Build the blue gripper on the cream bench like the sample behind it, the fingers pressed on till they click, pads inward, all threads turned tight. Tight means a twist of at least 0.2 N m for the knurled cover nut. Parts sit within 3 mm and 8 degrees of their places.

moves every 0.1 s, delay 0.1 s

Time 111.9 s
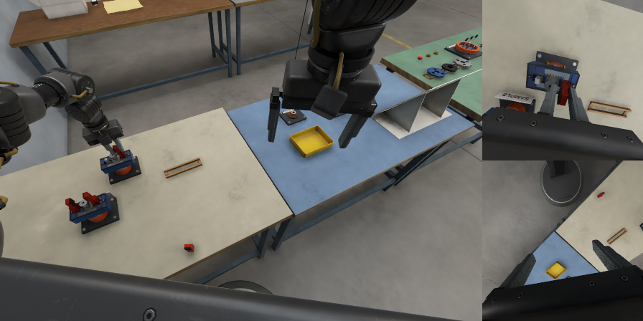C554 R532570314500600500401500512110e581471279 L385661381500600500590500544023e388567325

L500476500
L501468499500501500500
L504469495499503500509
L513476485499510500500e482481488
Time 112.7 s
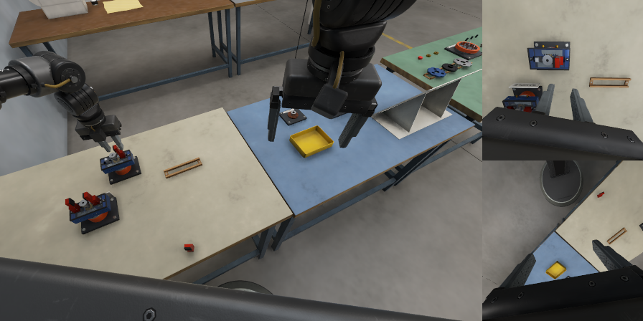C554 R532570314500600500401500512110e582470279 L395647369499600500598501518032e377554318

L539508458499528499500
L538509458499528500500
L538509457500529500500
L539509457500529499500
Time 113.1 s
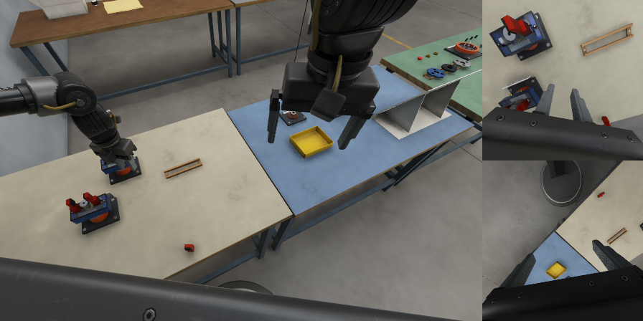C554 R532571314500600500401500512110e581471280 L412651350499600500596501473032e372556313

L538508457499528499500
L538508457499528499500e511506510
L538508458499528500500e514506514
L538508459500528500500e521508518
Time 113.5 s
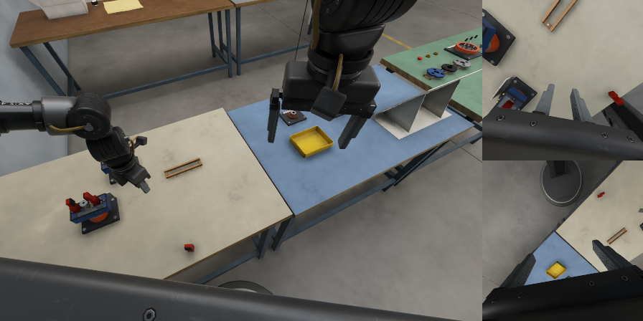C554 R532570314500600500401500512110e582471280 L428654332500600500578500437032e376558317

L538508458500528500500
L538508457499528499500
L537508458499528500500
L538508459500528500500
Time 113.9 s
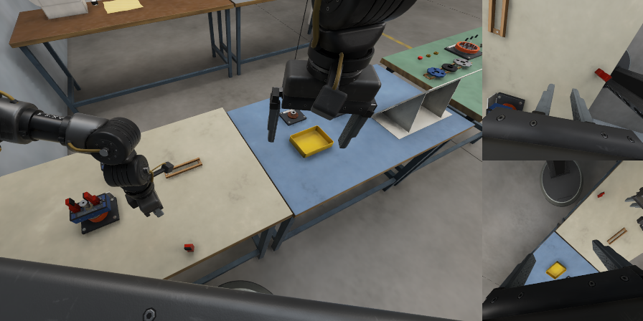C554 R532570314500600500401500512110e581471279 L441657317500600500551500414032e384562323

L538509459500527500500e562514530
L535511461499525500500e565514526
L531514466500523500500e560521518
L523520474500517500500e542529507
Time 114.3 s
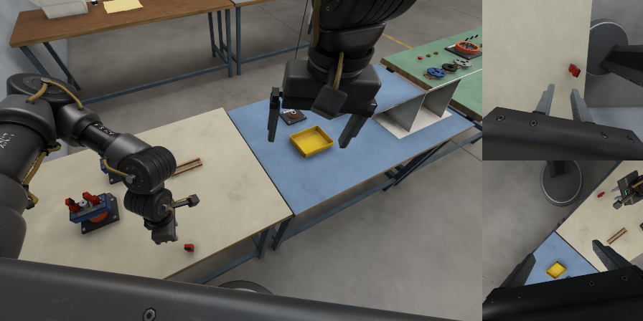C554 R532570314500600500401500512110e581471279 L456661301500600500516500401032e408569334

L513524484500510500500e521528499
L504521493e505520496
L500515498
L500510500
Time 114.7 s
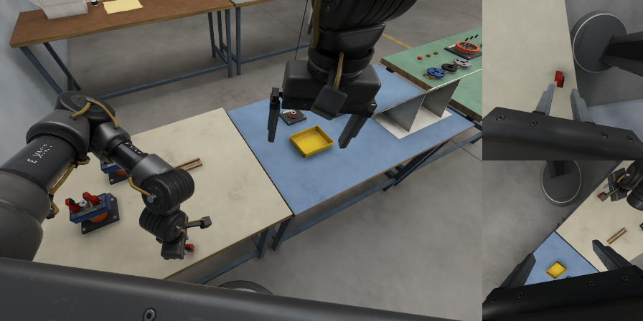C554 R532570314500600500401500512110e581471280 L461670295500600500503500400032e420579335

L501507500
L501504500
L500502500
hold
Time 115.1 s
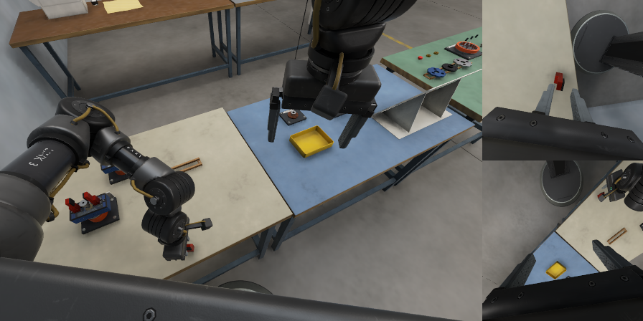C554 R532570314500600500401500512110e581471279 L461672295500600500503500400032e419582334

hold
hold
hold
L501506502
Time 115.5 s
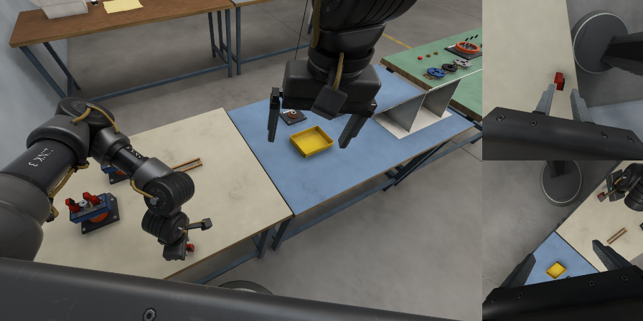C554 R532570314500600500401500512110e581471279 L461673295500600500503500400032e419582334

L502512505500499500500
L501517504
L500518502
L499517500
